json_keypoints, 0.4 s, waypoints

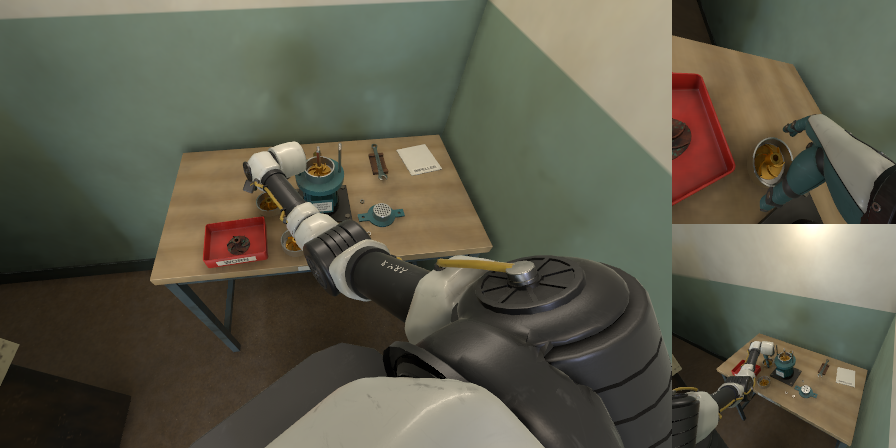R 650 -243 50, 0 0 -100, 99 16 0, 96, tips 15 -12 123, 24 104 125, 7 106 125, -10 40 66, -21 39 59. Base. Head -36 54. Camera 54 -47 732, 47 -35 -81, -59 -81 0
{"arm": {"points": [650.4, -242.4, 170.1, 593.1, -252.0, 50.1, 707.6, -233.1, 50.0], "thumb": [14.9, -11.9, 123.1], "index": [23.6, 104.1, 124.9], "middle": [6.7, 105.9, 125.2], "ring": [-10.0, 40.2, 66.0], "little": [-21.5, 38.9, 59.5]}, "base": [0.0, 0.0, 0.000], "head": [-0.630, 0.934]}

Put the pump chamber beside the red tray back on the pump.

{"arm": {"points": [650.2, -242.5, 144.1, 593.2, -252.5, 24.0, 707.5, -232.6, 24.1], "thumb": [14.8, -12.1, 123.3], "index": [23.7, 106.2, 124.6], "middle": [6.6, 106.1, 125.2], "ring": [-10.1, 40.2, 66.1], "little": [-21.5, 39.0, 58.8]}, "base": [0.5, -0.4, 0.000]}
